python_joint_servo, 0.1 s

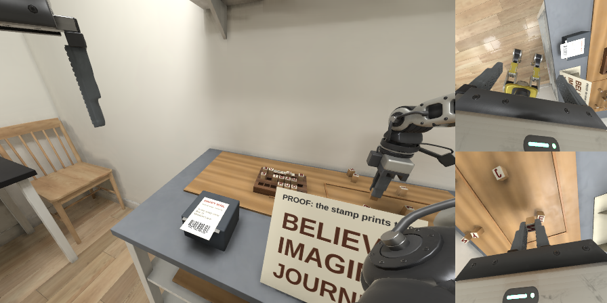R joints 30 136 -70 96 -50 62 117, 140 -629 91, 0 0 -100, -36 93 0, 17. L joints 128 10 -76 77 -55 115 -100, 341 5 356, 0 0 -100, 0 -100 0, 110. Torso joints 311. Base. Camera 112 -57 397, 71 -56 -43, -62 -78 0
right.servo_j([0.524, 2.370, -1.223, 1.683, -0.867, 1.089, 2.038])
right.gripper.move(0.017)
left.servo_j([2.232, 0.171, -1.320, 1.339, -0.957, 2.014, -1.745])
left.gripper.move(0.110)
torso.move(0.311)
base.move(0.000, 0.000, 0.000)

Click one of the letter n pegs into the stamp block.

right.servo_j([0.447, 2.359, -1.068, 1.750, -0.878, 1.096, 2.166])
right.gripper.move(0.009)
left.servo_j([2.234, 0.169, -1.319, 1.334, -0.956, 2.016, -1.746])
torso.move(0.310)
